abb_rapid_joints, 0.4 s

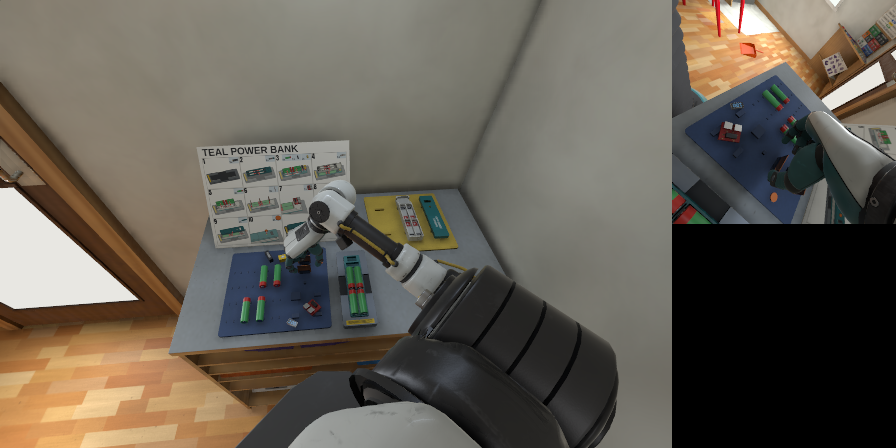R joints 3 36 110 64 -86 -46, 392 -299 895, -4 -5 -100, 47 88 -6, 30, tips 15 15 125, 15 76 125, 6 43 74, -10 40 66, -21 39 60. Torso joints 422. Base. Head -46 48. Camera 48 -61 1523, 46 -48 -75, -71 -70 0
MoveAbsJ [2.6,36.4,110.0,64.0,-86.1,-46.3], vmax, fine, tool0;
g_MoveTo 29.9;
Set_thumb [15.5,14.8,124.7];
Set_index [15.2,76.3,125.3];
Set_middle [6.1,43.1,74.1];
Set_ring [-9.6,40.4,65.6];
Set_little [-21.3,39.0,59.8];
Set_torso [421.9];
Set_base [0.0,0.0,0.0];
Set_head [-45.6,48.0];

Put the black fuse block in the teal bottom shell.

MoveAbsJ [7.7,26.0,105.7,44.9,-80.5,-18.5], vmax, fine, tool0;
g_MoveTo 27.0;
Set_thumb [15.5,18.1,124.7];
Set_index [15.4,77.2,125.2];
Set_middle [6.1,43.9,74.1];
Set_ring [-10.6,40.2,66.1];
Set_little [-21.4,39.0,59.0];
Set_base [0.1,-0.1,0.0];
